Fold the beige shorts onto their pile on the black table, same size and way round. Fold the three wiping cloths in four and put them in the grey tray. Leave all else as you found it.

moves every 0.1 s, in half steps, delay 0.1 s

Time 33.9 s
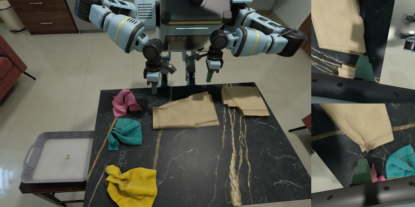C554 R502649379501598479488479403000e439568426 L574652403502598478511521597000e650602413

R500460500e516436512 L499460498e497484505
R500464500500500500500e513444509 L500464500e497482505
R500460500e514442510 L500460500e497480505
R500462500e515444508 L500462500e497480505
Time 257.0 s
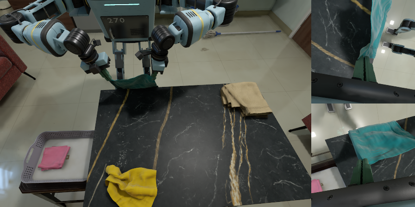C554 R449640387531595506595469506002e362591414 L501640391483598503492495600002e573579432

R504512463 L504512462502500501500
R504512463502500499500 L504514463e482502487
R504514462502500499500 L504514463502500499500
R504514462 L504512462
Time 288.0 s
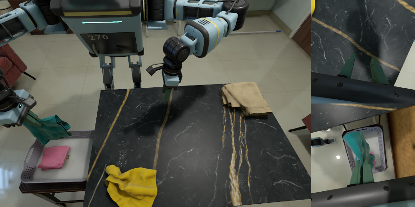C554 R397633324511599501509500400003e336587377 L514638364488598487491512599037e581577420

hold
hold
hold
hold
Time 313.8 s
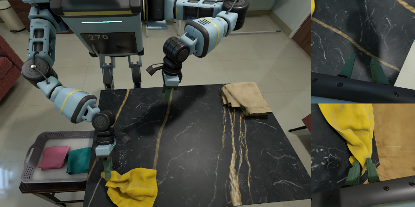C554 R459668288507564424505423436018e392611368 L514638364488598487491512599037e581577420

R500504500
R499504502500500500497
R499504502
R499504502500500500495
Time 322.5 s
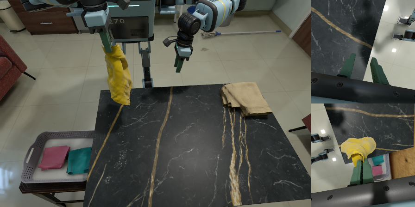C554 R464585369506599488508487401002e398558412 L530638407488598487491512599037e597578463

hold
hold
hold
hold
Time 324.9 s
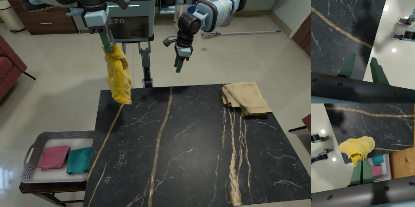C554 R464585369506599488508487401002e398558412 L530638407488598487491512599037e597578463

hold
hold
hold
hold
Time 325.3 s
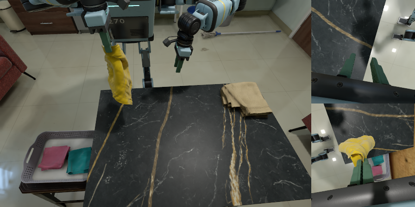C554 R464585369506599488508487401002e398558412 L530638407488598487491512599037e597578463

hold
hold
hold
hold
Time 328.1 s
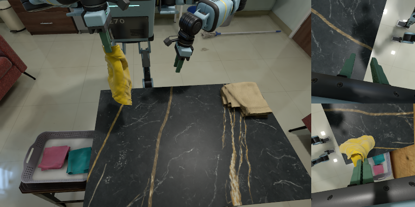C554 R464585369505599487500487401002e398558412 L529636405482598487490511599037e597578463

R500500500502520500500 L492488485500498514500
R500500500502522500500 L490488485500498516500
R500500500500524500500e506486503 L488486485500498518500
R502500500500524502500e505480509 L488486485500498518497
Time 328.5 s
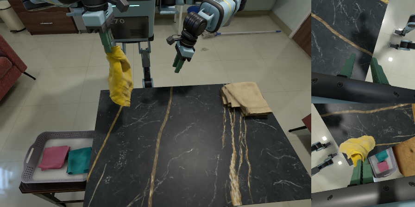C554 R464585369503599487484487402002e399557412 L527633402471595487487510599037e598579464

R502500502500524500500 L488486485500498516497
R500500500500524500500 L486486486500498516500
R498500500500524500500 L486486486500498516500
R500500500500522500500 L486488486500498518500
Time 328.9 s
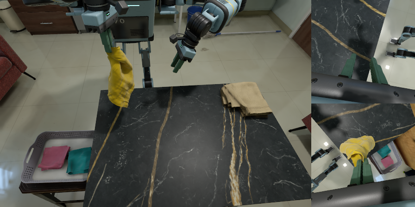C554 R464585369501599486467487407002e400555413 L524630399460590486484508598034e598580464

R502500500500522500500 L486488488500498518500
R500500500502524500500 L486488486500496518500
R500500500502524500500 L486488486500498516500
R500500500500524500500 L486490486500498516500
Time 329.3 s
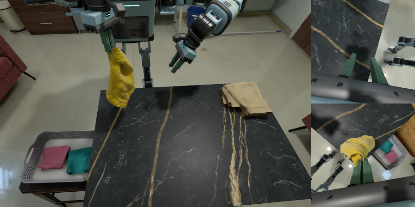C554 R464585369499599487451488413002e401554414 L521628396448585486482505598034e598582464

R500500500500524500500 L484488488500498518500
R500500500500522500500 L486490488500498518500
R500500500500522500500 L486490488500498516500
R500500502500524502500 L484490488500498516500
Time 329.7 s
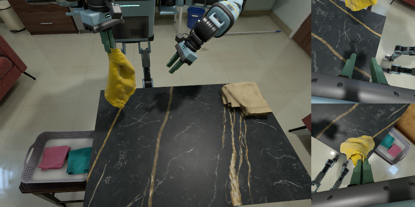C554 R464585369497599487437487423002e402554414 L518626393438577485480502598034e598584464

R500500502500524502500 L484490488500496516500
R500500500500522500500 L484492488500496516500
R500500500500522500500 L484492488498498516500
R500500500502524500500 L484492488496498517500
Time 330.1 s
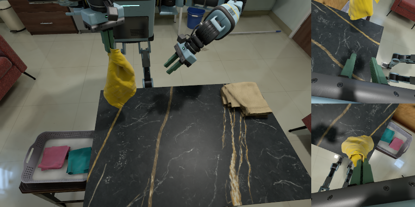C554 R464585369494599488425487435002e404553414 L515624391430569484478500597034e598586463

R500500500500524500500 L484492488496498515500
R500500500500524500500 L484492488496496515500e500502500
R500500500500522500500 L482492488496496515500
R500500500500522500500 L482492488496498515500
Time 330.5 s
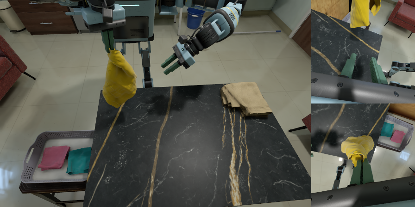C554 R464585369492599489415487449002e406552415 L511622388423561480475501597034e598587463

R500502500500524500500 L482494488496498515500
R500500500500524500500 L482492488494496515500
R498498500500524500500 L480492488496496515500
R500498500500524500500 L480492488496498517500
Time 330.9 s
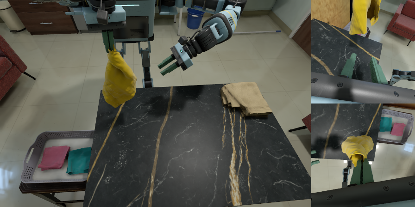C554 R464585369490599490407487465002e407552415 L507620385417551476473501596034e597589462

R500500500502522500500 L480492488496498515500
R500500500502522500500 L481494490496496515500
R500500500500524500500 L479492491496496515500
R500500500500524502500 L479492491496498515500
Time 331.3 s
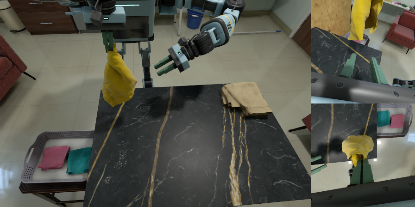C554 R464585369489599493402488482002e409552415 L503618383413541473471501596034e596593460

R500500500500524502500 L478494489494498515500
R500500500500522500500 L480494488494496515500
R500500500500522500500 L479494491496496515500
R500500500500522500500 L477494491496498515500
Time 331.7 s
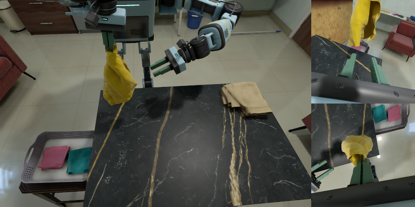C554 R464585369487599495401487499002e410552416 L498617381410530470468501595034e595597459

R502500500500522500500 L479496491496498515500
R502500500500520500500 L483496492496496515500
R500500500500516500500 L487496494497498510500
R500500500500514500500 L487498496499498508500
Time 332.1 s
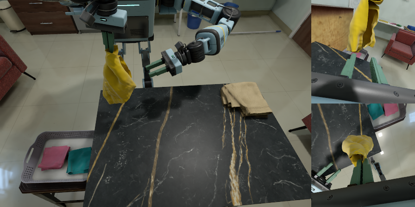C554 R464585369487599496402487513002e412552416 L494616379408520468467500594034e593602457

R500500500500510500500 L492498497
L496500499499500504500
R500500500500502500500 L498498498498500502500
hold
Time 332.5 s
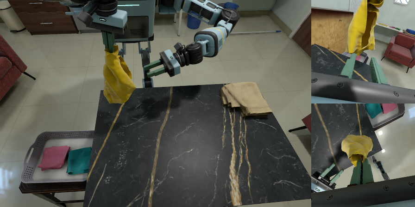C554 R464585369487599497402488518002e412552416 L493616379407517467466500594034e593604457

hold
hold
hold
hold
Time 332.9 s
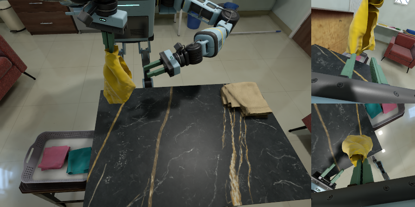C554 R464585369487599497402488518002e412552416 L493616379407517467466500594034e593604457

L498500500496502499500
L496500499492504499497
L491498495488506497500
L487496494481506496500e492504487
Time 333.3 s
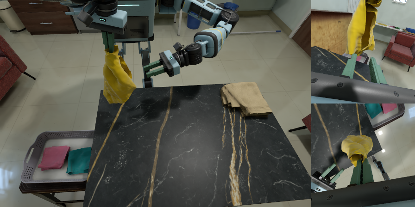C554 R464585369487599497402488518002e412552416 L492616378407517468469506595031e592605456

L483496494477508497500
L483496494477510497500
R500498500 L483496494477510495500
L481498494477510495497
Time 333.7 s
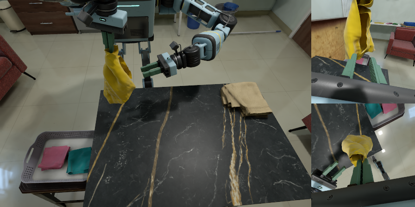C554 R464585369487599497402488518002e412553416 L489615377405514472475522594031e589607453

L479500495477510497500
L479500495477508497500
L479498496479508496500
L479500496483506496500
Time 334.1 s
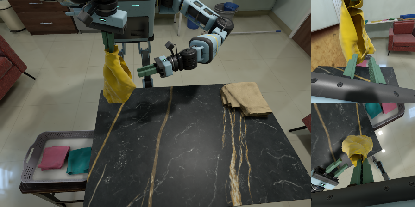C554 R464585369487599497402488518002e412553416 L484615376404513476483538591028e586610449

L477500497
L477502497498502500500
L475502497
L475504495
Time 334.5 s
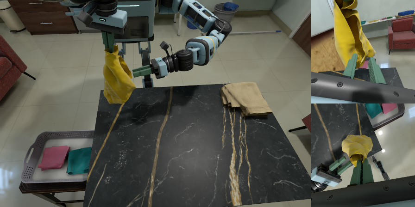C554 R464585369487599497402488518002e412553416 L479615375403512477485542589028e583612446

L475502495
L477504497
L482504498
L488502499
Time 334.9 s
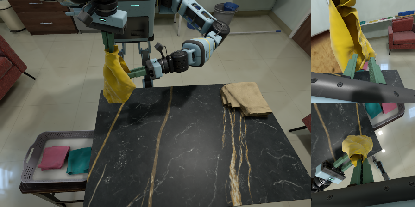C554 R464585369487599497402488518002e412553416 L474616374403512477484542589028e580612443

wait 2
L500500500
hold
L500500500500500500493
hold
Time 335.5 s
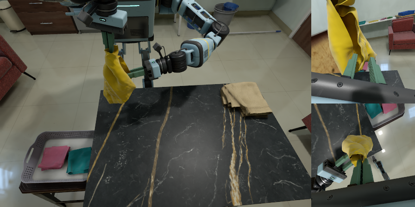C554 R464585369487599497402488518002e412553416 L474616374403512477484542589027e580612443

hold
hold
L500500500500500500493
hold
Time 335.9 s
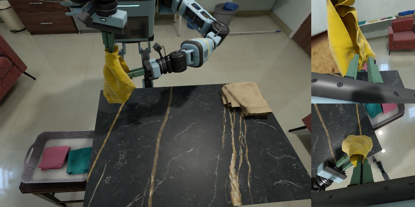C554 R464585369487599497402488518002e412553416 L474616374403512477484542589015e580612443

L500500500500500500493
L500500500500500500493
L500500500500500500505
hold
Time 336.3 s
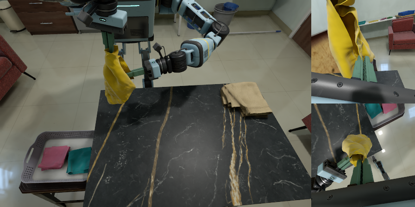C554 R464585369487599497402488518002e412553416 L474616374403512477484542589007e580612443

L500500500500500500495
hold
hold
hold
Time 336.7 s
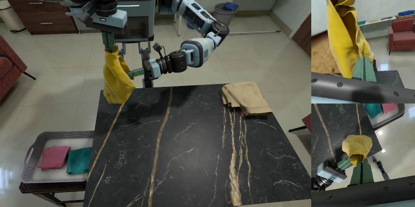C554 R464585369487599497402488518002e412553416 L474616374403512477484542589002e580612443

hold
hold
hold
hold
hold
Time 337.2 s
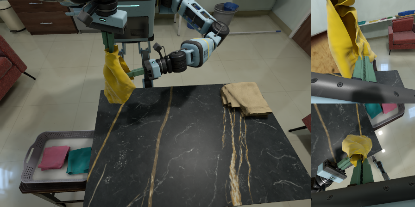C554 R464585369487599497402488518002e412553416 L474616374403512477484542589002e580612443

hold
hold
R498500500500502500500 L500500500500498498500
R498500500502504498500 L502500500502498498500
R494500501501506496500 L506500499503498496500
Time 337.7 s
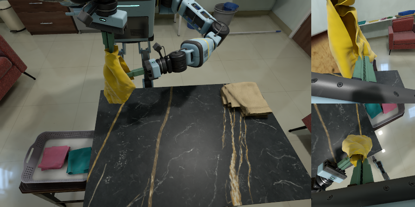C554 R464585369487599497403488519002e412553416 L474616374404513477484542589002e580611443

R492500501501510494500 L508502501503498494500
R490500503503514492500 L510500501505498491500
R490502503503516492500 L510498501507498489500
R488502501503516490500e469496498 L512498501509498489500
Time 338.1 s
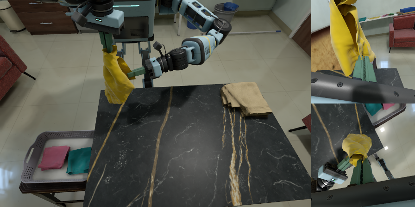C554 R462585370492600500404492526002e407553415 L476616374405519476485540591002e582606443

R488502503503516490500 L512498501508496487500e510452499
R488502503503518490500 L512498502508496487500
R490502503503518490500 L512498502506496487500
R490504503503518490500 L514500502509498489500
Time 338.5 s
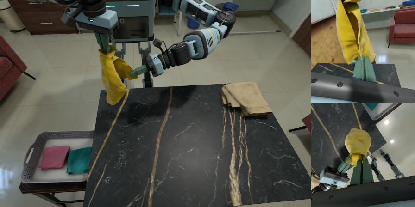C554 R460586370500600502408499538002e400553414 L478615375408529475486536592002e584597443

R490504503503518490500 L514498500509498489500
R488504503505518489500 L512498501508496487500
R490504501503518488500 L512496503508496487500
R490504501503518490500 L512496503508496487500
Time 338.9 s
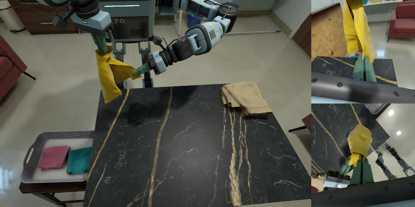C554 R458587371508600504414505550002e393554414 L481615375411538475487531594002e585590443

R490504503503516490500 L512496503506496487500
R492502503503516490500 L512498503506498487500
R490502501503518490500 L512498502509498489500
R490504501503518490500 L512496503509496489500
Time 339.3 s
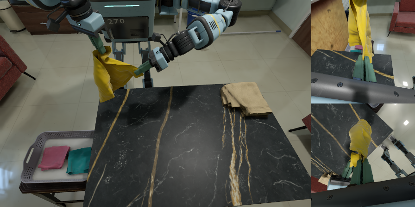C554 R456589372517598504421511561002e386556413 L483614376416548475487527595002e584584444

R490504501503518492500 L512496503508496487500
R490504501503518492500 L512496503508496487500
R492504503503518492500 L512496503508496487500
R494504503503518492500 L512496502508498485500
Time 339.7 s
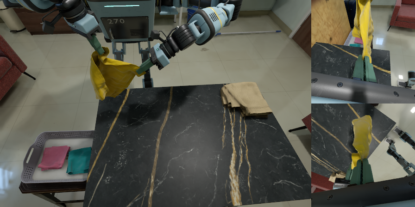C554 R454590372525597503431515571002e380558414 L486613376421556476486523596002e584578444

R494504503505518493500 L512494503508498483500
R494508503507518495500 L511494505508500481500e488460497
R495508505508516497500 L511494505508500481500
R493508505508516497500 L510494503508500481500
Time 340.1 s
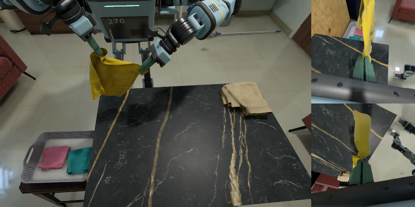C554 R454591373530595503442515580002e376559414 L488612377429567479488519598002e581570443

R492508503506518497500 L513494504508498481500
R492510503506518497500 L513492504508498481500
R495510505508518497500 L511490505508500481500
R495512505508518497500 L511492505510500481500
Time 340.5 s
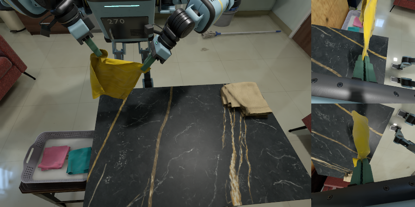C554 R452593374533594504453513587002e373561415 L490610378440578482490515598002e578564442

R494512503508518497500 L513492504510500481500
R494512503508516497500 L511490505508500481500
R493512505508516497500 L513490504508498481500
R493512505506518497500 L513488504507498479500
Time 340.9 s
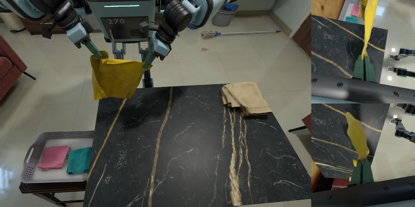C554 R452596375536593505465509593002e369563415 L492608379451586487491510599002e573559440

R493512505506518497500 L513488504507500479500
R492512503508518499500 L513488506508500481500
R492514503508518499500 L515490504508498481500
R494514503508518499500 L515488504507498479500
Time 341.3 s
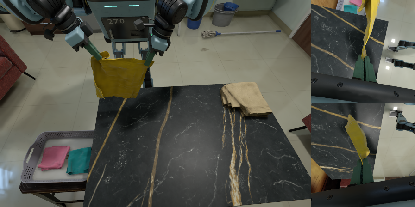C554 R451599376540592504478505597002e366564416 L494606380464593492492506600002e568554439

R492514503506516499500 L513488504508500481500
R490512501506514499500 L513490504508500483500e475476497
R490512501504512500500 L515492504506500485500
R492508501502508502500 L512494502505500489500
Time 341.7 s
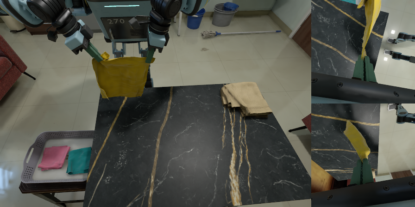C554 R451602377543590504488501599002e364565417 L496603381475597497492502600002e563550438

R492506499502506504500 L512498501503498492500
R490502497
L510500499
hold
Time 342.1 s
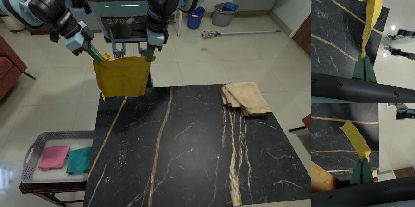C554 R451603377544590504492500600002e363566417 L496603381479598498492500600002e562549438

R490500497
hold
hold
hold
